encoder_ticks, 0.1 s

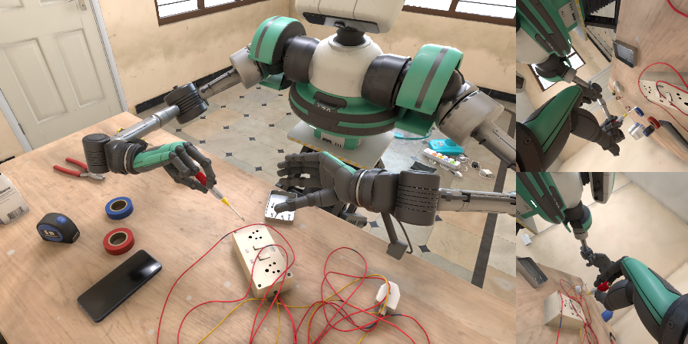R joints 68 31 -48 66 145 -95 -100, 496 -62 160, -17 79 -59, -53 44 73, 3, tips 15 36 123, 24 55 126, 4 55 125, -10 41 57, -19 37 58. L joints 61 66 -47 115 138 -62 -153, 444 84 185, 53 -80 -27, 85 48 23, 96, tips 15 11 123, 21 -103 125, 4 -105 125, -12 -106 122, -27 -101 104. Torso joints 236. Camera 804 295 562, -62 -47 -63, -61 79 1
2824,2401,1499,2794,3699,963,914,3,15,36,123,24,55,126,4,55,125,-10,41,57,-19,37,58,2739,2799,1510,3354,3614,1338,309,96,15,11,123,21,-103,125,4,-105,125,-12,-106,122,-27,-101,104,236

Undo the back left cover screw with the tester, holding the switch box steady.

2855,2418,1479,2862,3653,1005,980,0,18,62,112,21,40,119,6,43,118,-10,41,57,-18,37,58,2747,2817,1492,3370,3619,1416,519,96,15,11,123,21,-105,125,4,-105,125,-12,-106,121,-28,-104,102,236
